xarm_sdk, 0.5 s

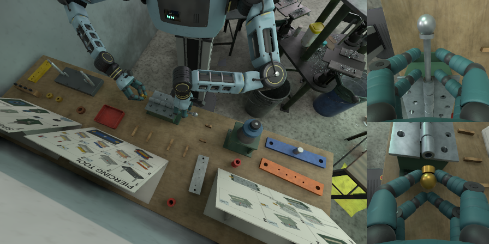R 358 -160 869, 26 73 -64, 96 -15 22, 13, tips 19 -13 131, 19 15 131, -19 5 129, -19 -7 129. L 387 67 886, -1 0 -100, 99 -16 0, 19, tips 19 18 130, 19 -18 131, -19 -18 131, -19 18 131. Base. Camera 732 183 1558, -39 -14 -91, -26 96 -4
right.set_servo_cartesian([358.4, -159.9, 868.6, 160.6, -47.6, 95.9])
right.set_gripper_position(96)
right.move_thumb(18.6, -13.4, 131.1)
right.move_index(18.6, 15.4, 130.9)
right.move_middle(-18.6, 4.8, 128.6)
right.move_ring(-18.6, -7.1, 128.5)
left.set_servo_cartesian([387.4, 67.1, 885.6, -179.8, 0.3, 80.8])
left.set_gripper_position(147)
left.move_thumb(18.6, 18.0, 130.5)
left.move_index(18.6, -17.5, 130.6)
left.move_middle(-18.6, -17.7, 131.4)
left.move_ring(-18.6, 18.1, 130.9)
base.move(0.0, 0.0, 0.0)

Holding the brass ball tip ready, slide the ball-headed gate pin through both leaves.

right.set_servo_cartesian([358.5, -159.8, 868.8, 160.6, -47.6, 95.9])
right.set_gripper_position(0)
right.move_thumb(18.6, -4.6, 127.8)
right.move_index(19.6, -0.8, 124.6)
right.move_middle(-18.6, -2.5, 125.3)
right.move_ring(-18.6, -0.3, 125.6)
left.set_servo_cartesian([388.6, 75.5, 887.1, -179.9, 7.0, 81.2])
left.set_gripper_position(193)
left.move_thumb(18.6, 20.5, 131.4)
left.move_index(18.6, -20.5, 130.5)
left.move_middle(-18.6, -21.2, 131.3)
left.move_ring(-18.6, 20.6, 131.0)
base.move(0.2, 0.0, 0.0)
